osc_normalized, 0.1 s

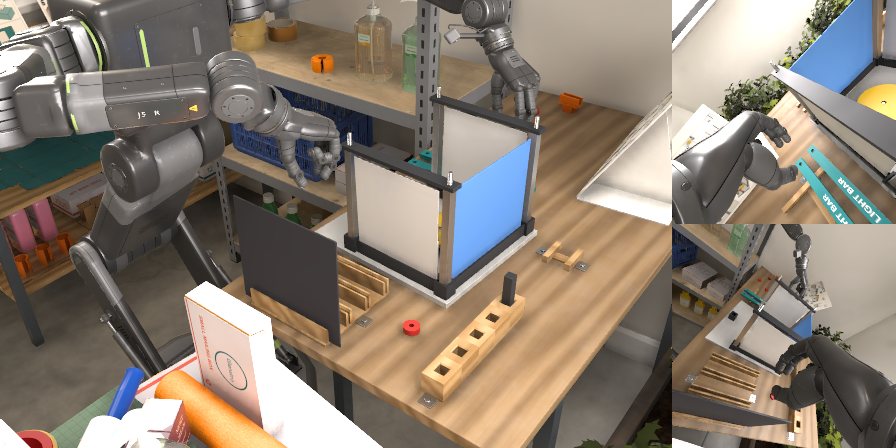R 470 -74 1087, 3 9 -100, 16 98 9, 23, tips 15 28 125, 24 66 126, 7 66 126, -10 40 66, -22 39 59. L 529 450 990, 1 -1 -100, -96 29 -2, 36, tips 15 -22 124, 24 -72 126, 6 -73 125, -10 -40 66, -21 -40 59. Base. Camera 1130 -757 1629, -56 62 -56, 76 65 -5

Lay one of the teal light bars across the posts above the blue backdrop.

[0.000, 0.000, 0.000, 0.000, 0.000, 0.000, 0.52, 0.000, 0.000, 0.000, 0.000, 0.000, 0.000, 0.000, 0.000, 0.000, 0.000, 0.000, 0.000, 0.000, 0.000, 0.000, -0.030, 0.011, -0.038, -0.001, 0.001, -0.116, 0.26, 0.000, 0.000, 0.000, 0.000, 0.000, 0.000, 0.000, 0.000, 0.000, 0.000, 0.000, 0.000, 0.000, 0.000, 0.000, 0.000, 0.000, 0.000]
